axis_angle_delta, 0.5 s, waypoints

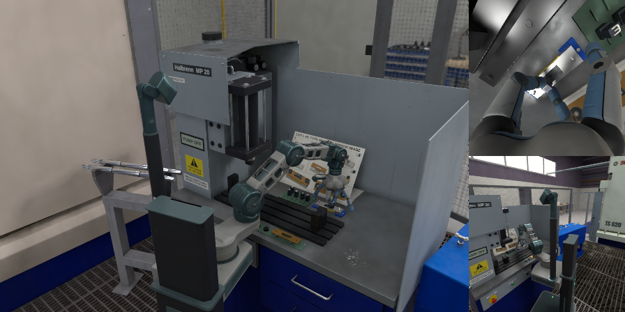R 645 -303 43, -1 1 -100, 97 -23 -1, 9, tips 0 -14 157, 98 0 155, 0 14 157, -98 0 155. Base. Camera -967 -645 1034, 80 43 -42, 46 -89 -4

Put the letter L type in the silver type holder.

position: 0.0 0.0 -0.8; rotation: 0.07 -0.23 0.97 0.3; gripper: 0.0; thumb: 0.0 1.1 -0.6; index: 0.1 0.0 0.0; middle: 0.0 -1.8 -1.0; ring: 0.0 0.0 0.0
base: 0.0 0.0 0.1
